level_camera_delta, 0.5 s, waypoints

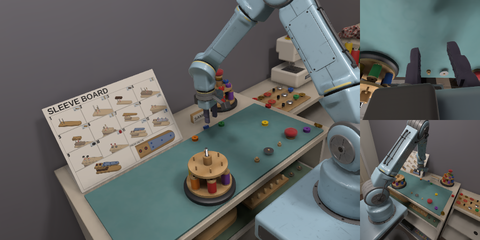R 38 528 875, 0 100 0, 62 0 78, 37. Camera 645, -6 51 86, 99 12 0

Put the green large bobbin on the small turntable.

R540551593500499500500
